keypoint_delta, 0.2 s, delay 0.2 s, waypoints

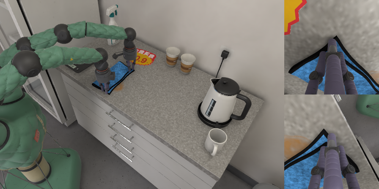R -195 885 858, 0 100 0, -63 0 -77, 22. L -60 886 1054, 0 100 0, 68 0 -73, 22. Camera 906, 1 73 68, 100 -2 0

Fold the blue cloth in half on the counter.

R501502502493500493507499507 L498501498492500510513501488
